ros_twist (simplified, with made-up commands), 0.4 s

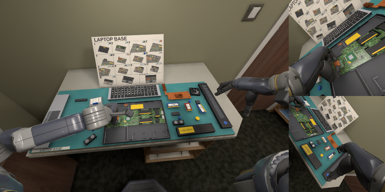R 365 -362 1059, 0 0 -100, 90 44 0, 96, tips 15 -12 123, 21 106 124, 4 106 125, -13 107 122, -28 104 102. L 438 101 886, 0 -4 -100, -100 1 0, 8, tips 18 -30 107, 18 -63 108, 6 -45 63, -10 -43 56, -22 -42 51. Base. Camera 111 -9 1429, 65 -6 -76, -9 -100 0

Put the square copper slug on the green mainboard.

right_twist: {linear: {x: 0.000, y: 0.001, z: 0.001}, angular: {x: 0.00, y: 0.00, z: 0.00}}
right_gripper: {position: 0.096}
right_thumb: {thumb_x: 0.000, thumb_y: 0.000, thumb_z: 0.000}
right_index: {index_x: 0.000, index_y: 0.000, index_z: 0.000}
right_middle: {middle_x: 0.000, middle_y: 0.000, middle_z: 0.000}
right_ring: {ring_x: 0.000, ring_y: 0.000, ring_z: 0.000}
right_little: {little_x: 0.000, little_y: 0.000, little_z: 0.000}
left_twist: {linear: {x: 0.002, y: -0.001, z: -0.030}, angular: {x: -0.35, y: 0.04, z: 0.00}}
left_gripper: {position: 0.000}
left_thumb: {thumb_x: 0.000, thumb_y: 0.000, thumb_z: 0.000}
left_index: {index_x: 0.000, index_y: 0.000, index_z: 0.000}
left_middle: {middle_x: 0.000, middle_y: 0.000, middle_z: 0.000}
left_ring: {ring_x: 0.000, ring_y: 0.000, ring_z: 0.000}
left_little: {little_x: 0.000, little_y: 0.000, little_z: 0.000}
cmd_vel: {linear: {x: 0.000, y: 0.000}, angular: {z: 0.000}}
